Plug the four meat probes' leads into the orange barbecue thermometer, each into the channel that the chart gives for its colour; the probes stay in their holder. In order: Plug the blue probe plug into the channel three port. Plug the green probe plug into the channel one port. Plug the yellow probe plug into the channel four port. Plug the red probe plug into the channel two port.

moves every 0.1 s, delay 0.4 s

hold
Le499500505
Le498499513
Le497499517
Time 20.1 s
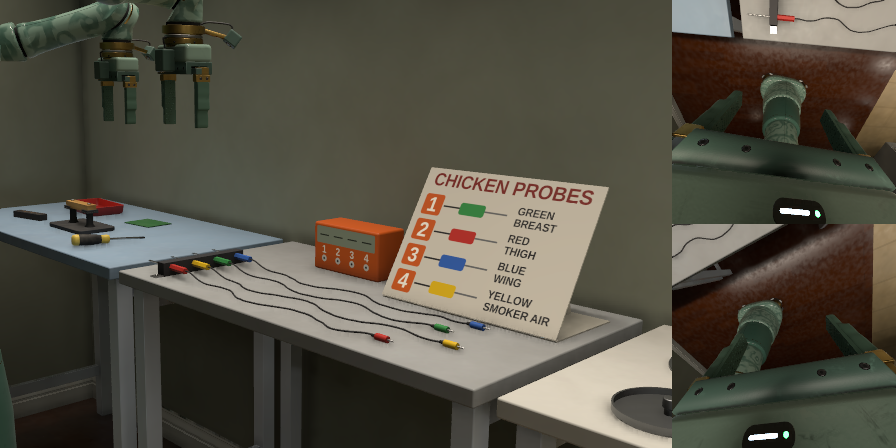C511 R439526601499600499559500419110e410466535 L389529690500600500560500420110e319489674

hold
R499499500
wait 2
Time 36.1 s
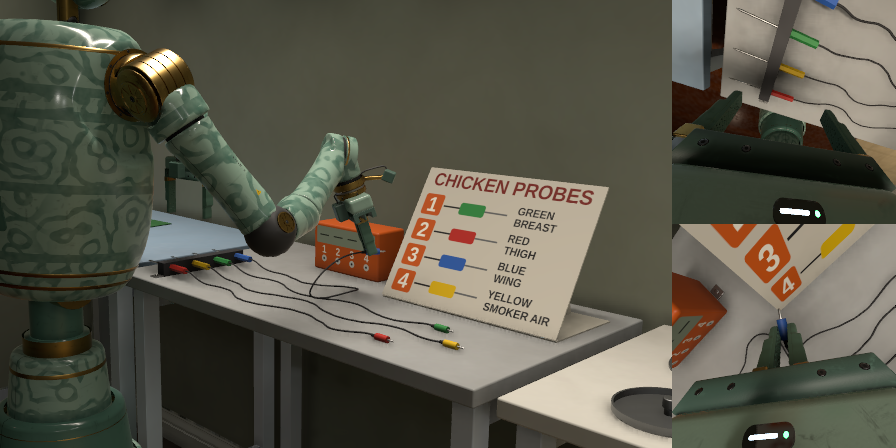C511 R520595678532594509530499404012e474571612 L418583723500600500579500439110e354517753

R481494540501483500500
R486496530501487500500
R490497520501491500500
R495498510
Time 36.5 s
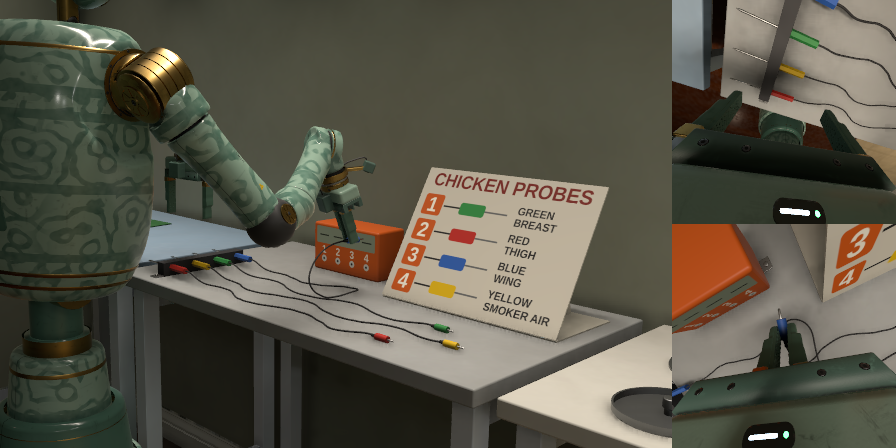C511 R510593696528594517554499416012e473569624 L418583723500600500579500439110e354517753

hold
hold
R500499499500500500500
hold
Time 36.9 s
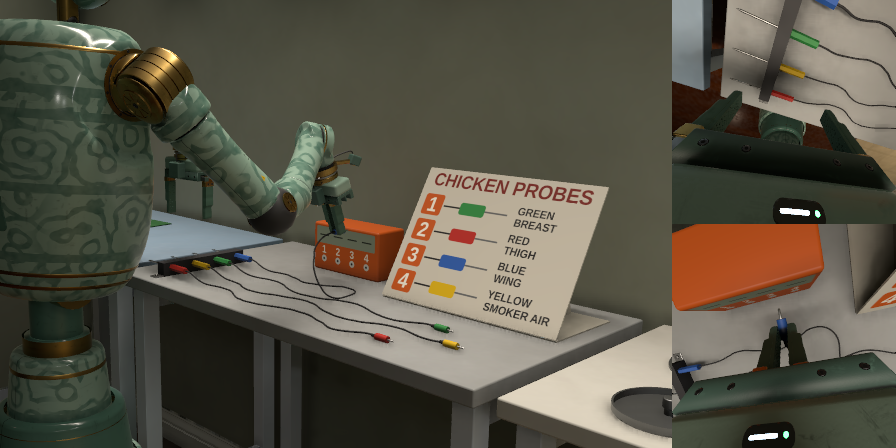C511 R503591710524594523570500429012e473566632 L418583723500600500579500439110e354517753

hold
hold
R501507501
R502516503
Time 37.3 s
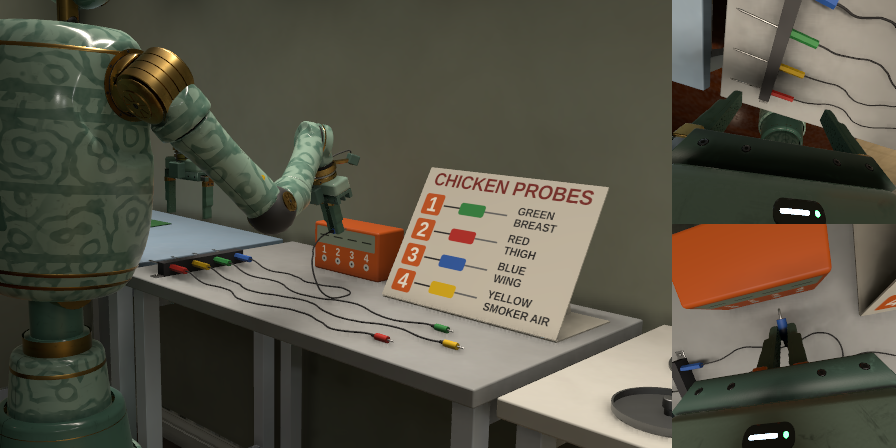C511 R503591711524594524571500429012e473565633 L418583723500600500579500439110e354517753

R502525505
R503531507
R503532508
R503531507
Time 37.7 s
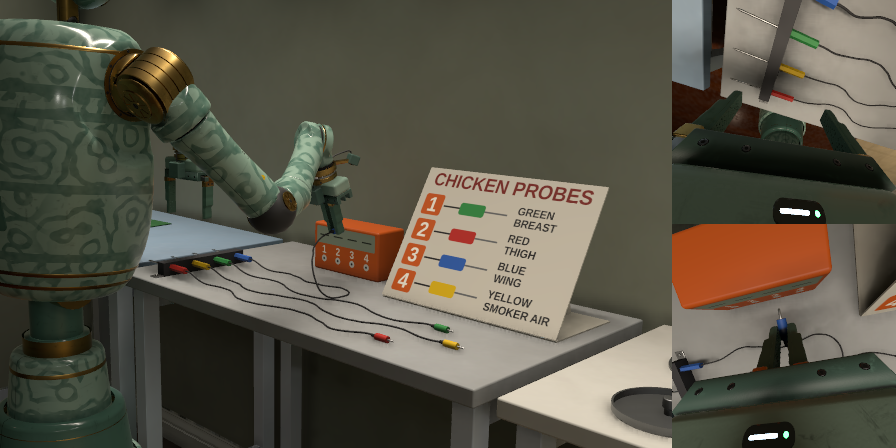C511 R503592711524594524571500429012e473565633 L418583723500600500579500439110e354517753

R502525505
R501517503
R501508501
hold
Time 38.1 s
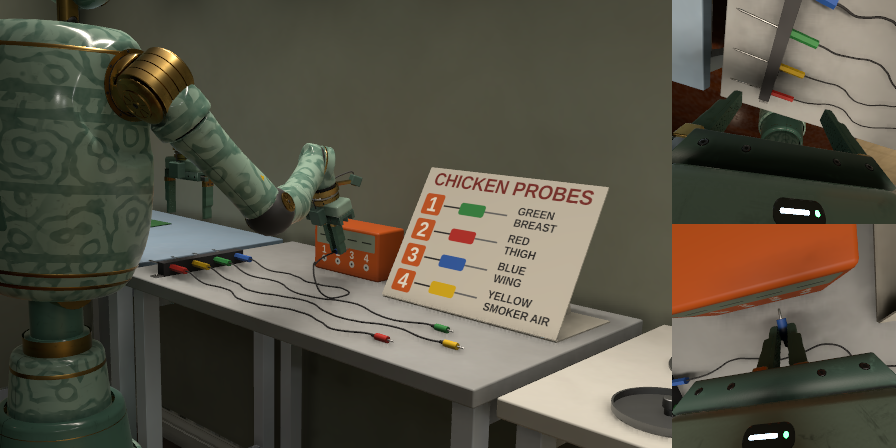C511 R504605714523594523571500429012e472566633 L418583723500600500579500439110e354517753

hold
hold
hold
hold
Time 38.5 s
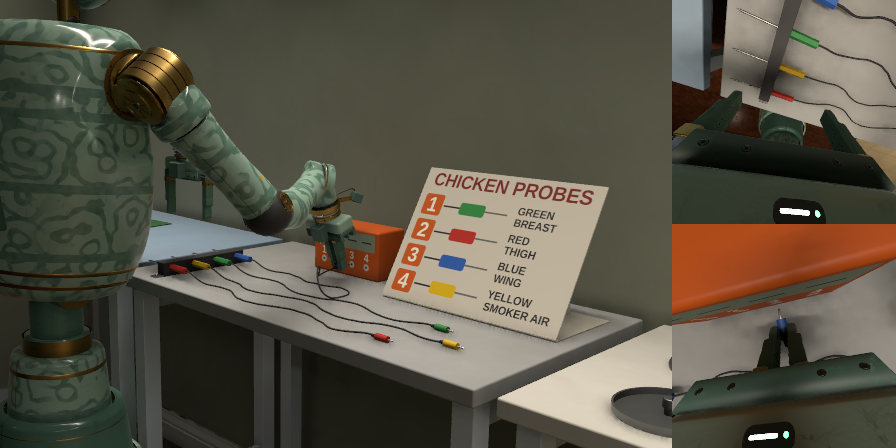C511 R505613716524594524571500429012e471566634 L418583723500600500579500439110e354517753

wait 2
R501500502
R503500504
R505499505
R506498506
R504499504500500500500
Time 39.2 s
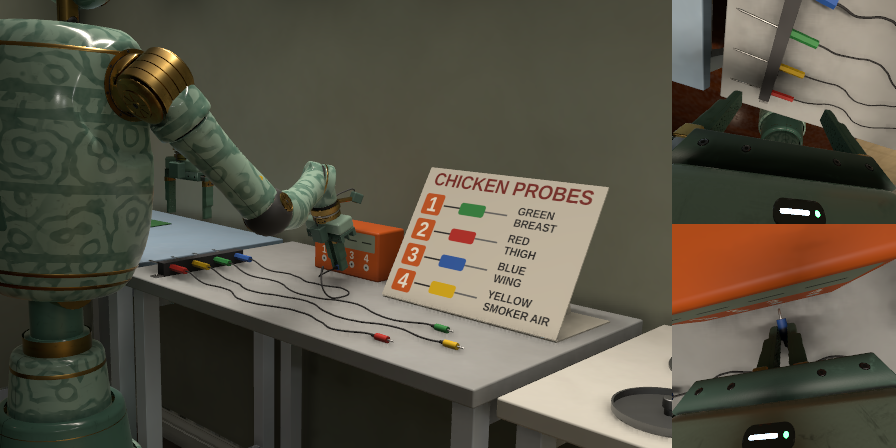C511 R505613716524594524571500429012e471566634 L418583723500600500579500439110e354517753

hold
hold
hold
hold
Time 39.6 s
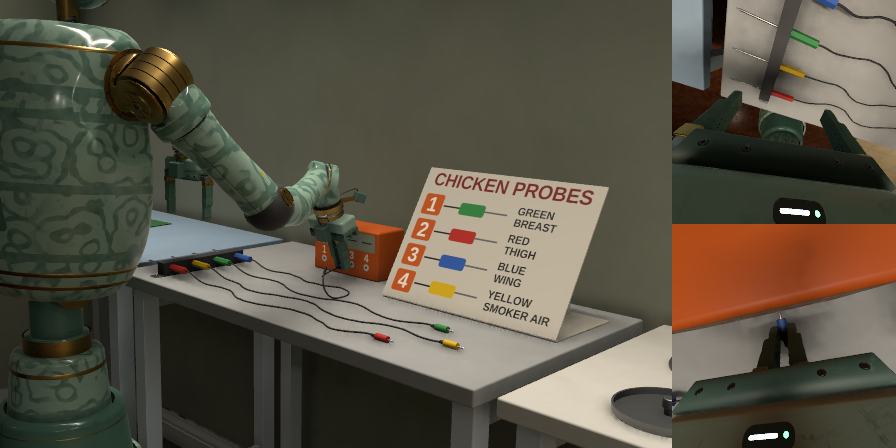C511 R507613718523594523571500429012e471565637 L418583723500600500579500439110e354517753

hold
hold
R504499503
R506499506
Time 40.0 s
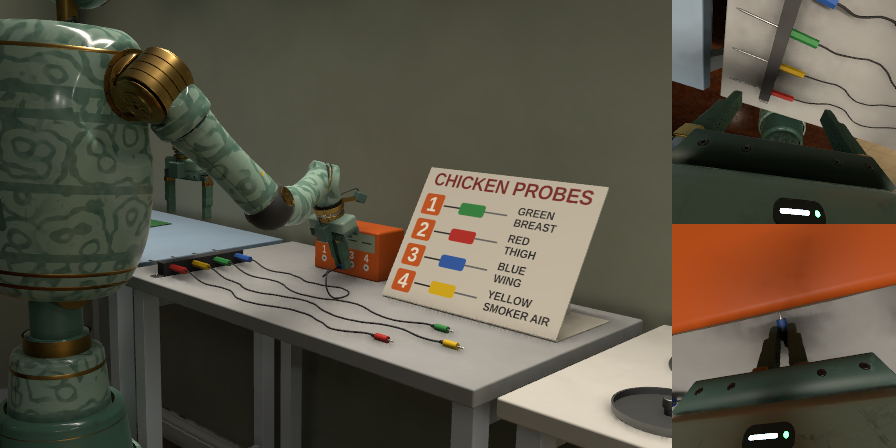C511 R507613718523594523571500429012e471564637 L418583723500600500579500439110e354517753

R507499507
R508500507
R507500506
hold
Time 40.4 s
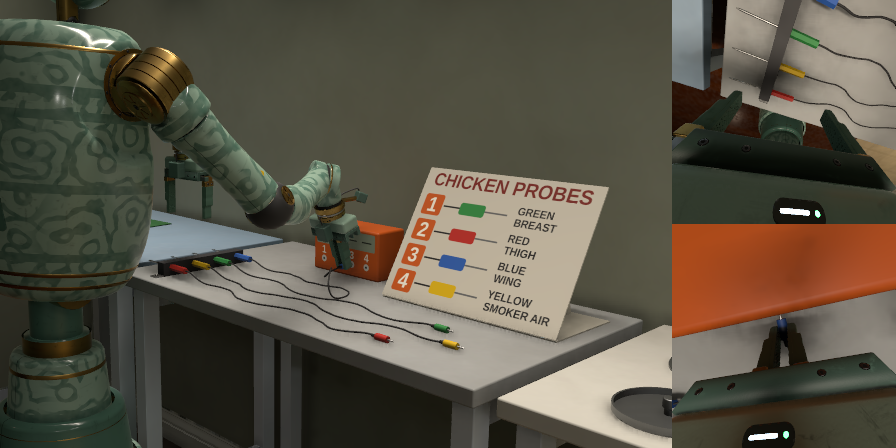C511 R508613719523595523571500429012e472564638 L418583723500600500579500439110e354517753

R502500501
R499500499
R498499498
hold
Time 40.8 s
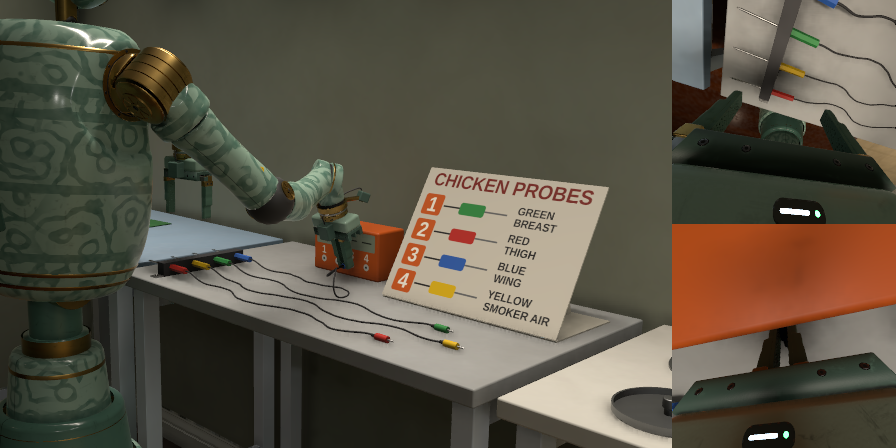C511 R509613720522595522571500429012e472562640 L418583723500600500579500439110e354517753

hold
hold
hold
hold
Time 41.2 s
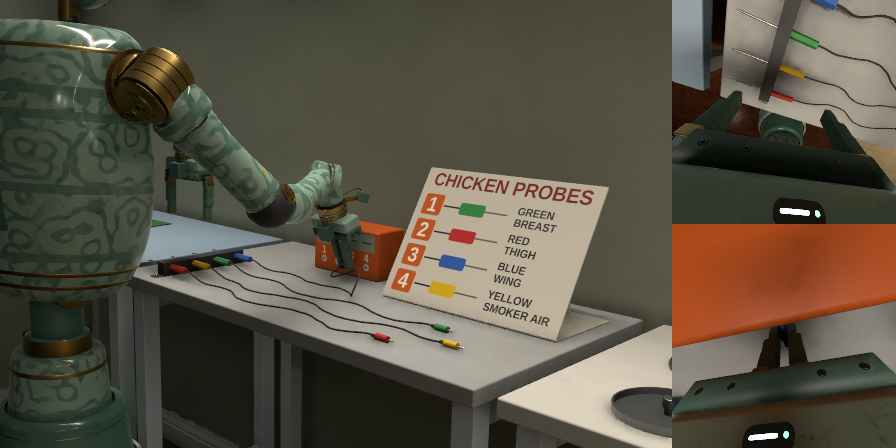C511 R509613720524594524571500429012e472563639 L419583723500600500579500439110e354517754

hold
hold
R499499499500500500516
hold
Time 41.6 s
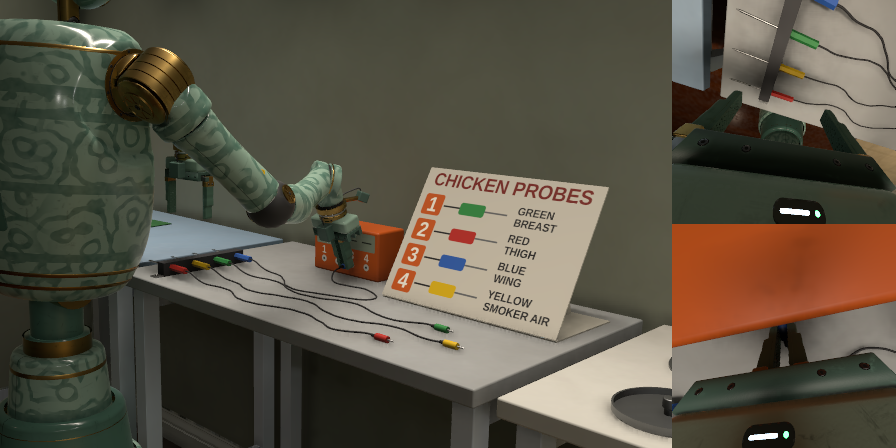C511 R509613720524594524571500429012e472563638 L419583723500600500579500439110e354517754

hold
R499500499
R499498499
R499490496500503500500
R498481492500506500500
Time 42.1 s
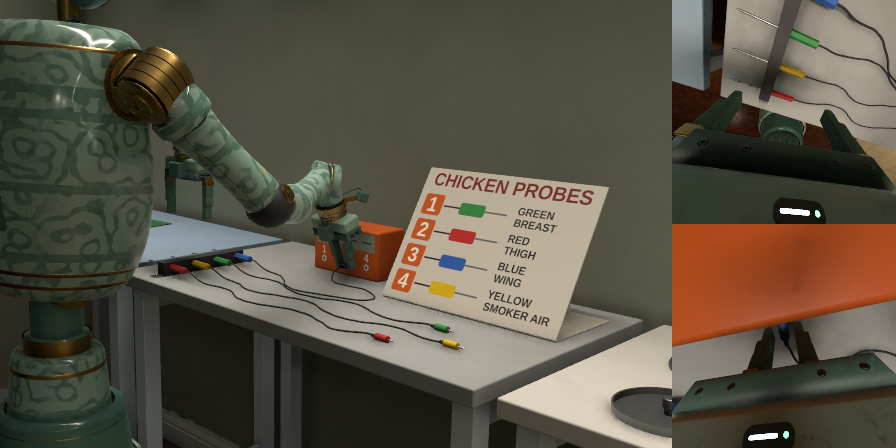C511 R509613719524594524571500429028e472563638 L418583723500600500579500439110e354517753

R500476484500510500500
R503477476500513500500
R506484469499515501500e502507483
R510492464499517501500
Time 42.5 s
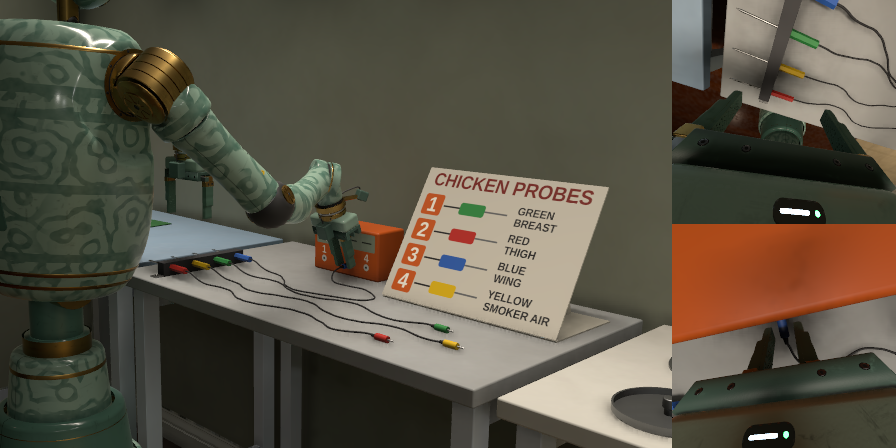C511 R508611719524594523569500428028e472564638 L418583723500600500579500439110e354517753

R512497459499518500500
R513499455500519500500
R514499454500519500500
R514499454499518500500
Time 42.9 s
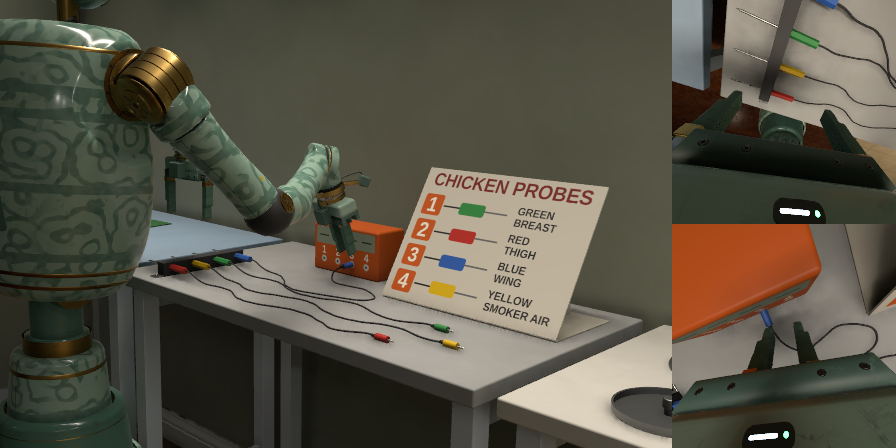C511 R509602709528594519555500417028e472566632 L418583723500600500579500439110e354517753

R515500454499518500500
R516501454499519500500
R517502454499519500500
R518503455499518500500e500502480
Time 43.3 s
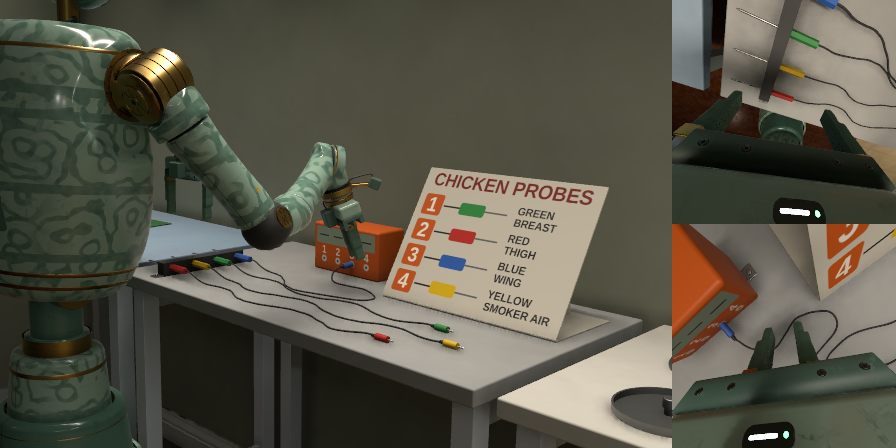C511 R515601691532594511531501405028e471571622 L418583723500600500579500439110e354517754

R519503457499518500500e501500481
R519504458499519500500e501500484
R519505460500518500500
R520505460500518500500
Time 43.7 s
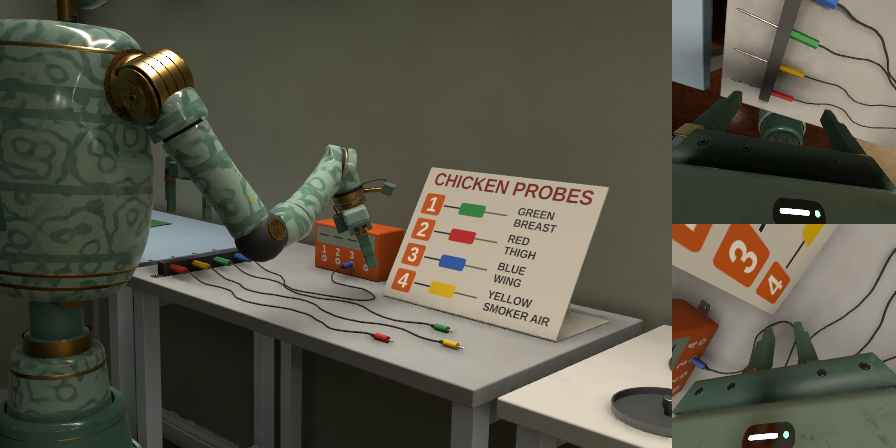C511 R522601671533594502504500400028e469574613 L418583723500600500579500439110e354517754

R522506460500518500500
R522507460499518499500
R522507460499518499500
R522507460500518500500e509492487
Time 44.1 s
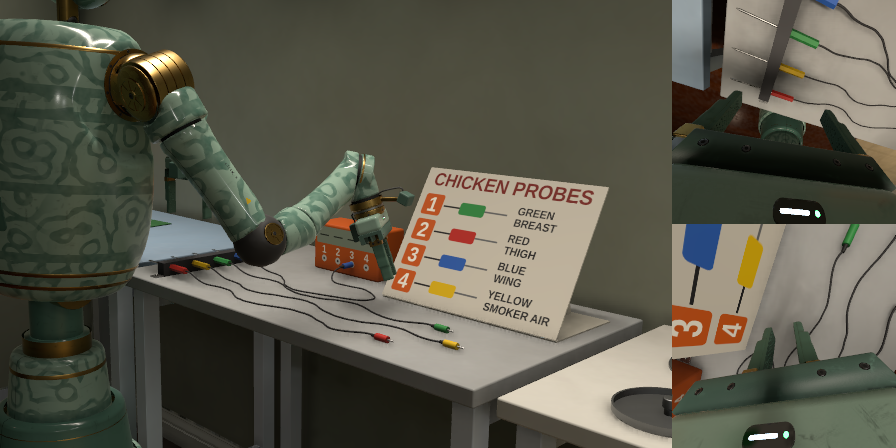C511 R531603653532594492476500403028e470574605 L418583723500600500579500439110e354517753

R521506461500517500500e510491488
R520506464500516500500e509491491
R516504472500513499500e508493494
R510502482500508499500
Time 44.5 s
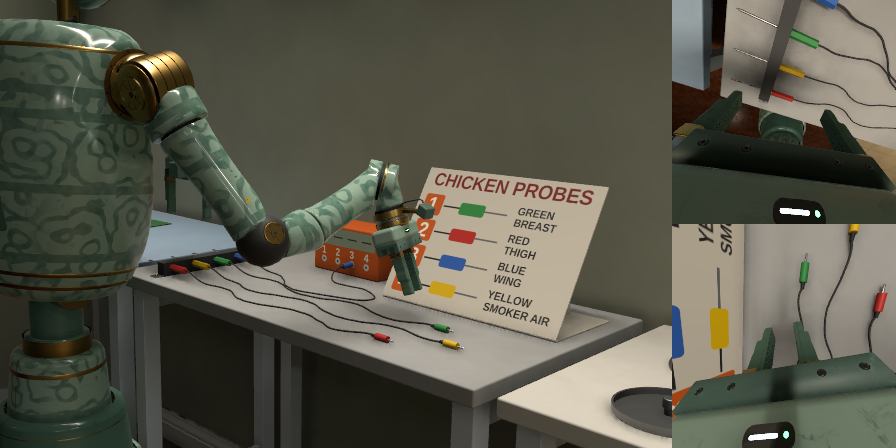C511 R541606636529594483451500413028e472573600 L418583723500600500579500439110e354517753

R505501491500504500500
hold
hold
R499499500
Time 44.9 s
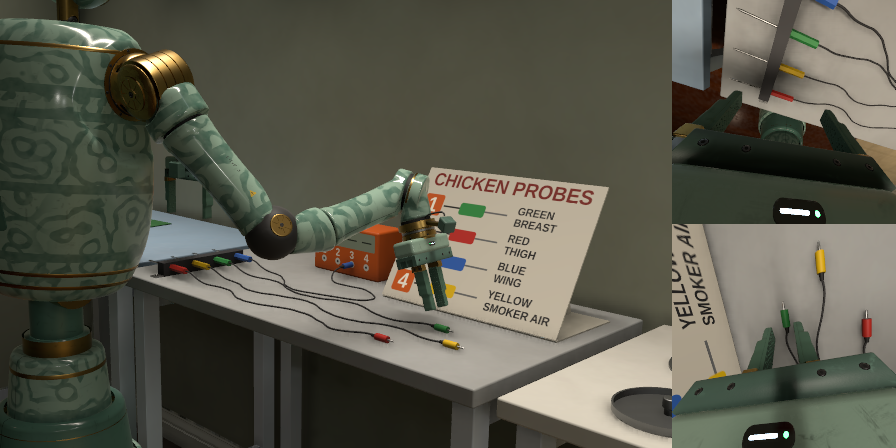C511 R550609621524594477431500427028e476569596 L418583723500600500579500439110e354517753

R499500500
R500506500
R500512500499501500500
R499516501
R499518501
